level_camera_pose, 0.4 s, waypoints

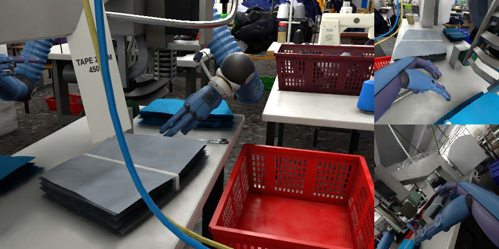R -449 171 1042, 99 -4 -14, -14 -10 -98, 116, tips 15 -27 139, 23 111 142, 6 111 142, -11 111 137. L -43 326 949, -66 71 26, 27 -9 96, 53, tips 15 -9 144, 24 -74 142, 7 -79 143, -9 -31 70. Camera 563, 0 32 95, 100 0 0
R388543511599496486486490402116t500500500i500500500m500500500r500500500 L489582487434571526527491596053t500500500i500500500m500500500r500500500

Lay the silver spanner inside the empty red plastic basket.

L494582488432570520519490598051i499500500m498504500r500500501
